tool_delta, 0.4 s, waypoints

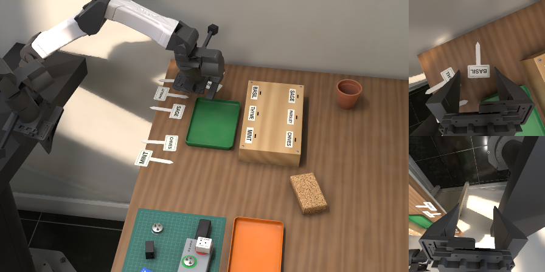R -419 1197 1179, 18 94 27, -91 6 40, 75. L 21 1251 1535, 25 86 45, 89 -3 -45, 75. Camera 1299, 0 70 71, 100 0 0

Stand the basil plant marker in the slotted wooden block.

R500500500 L481502524499500506500
